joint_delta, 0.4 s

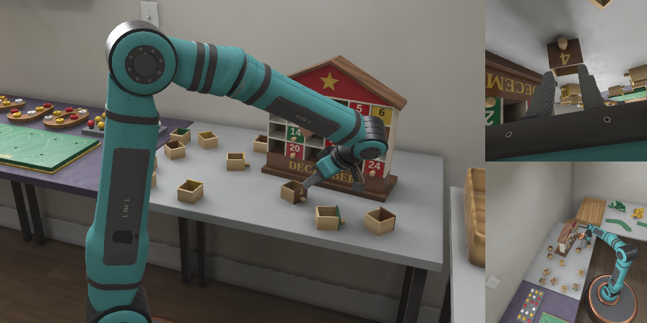R joints 40 5 113 36 85 -129, 553 -248 76, 14 64 -75, -98 21 -1, 30. Base. Camera -515 -685 671, 77 47 -43, 52 -85 1

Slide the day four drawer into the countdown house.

R498504531515457501500 B500500500
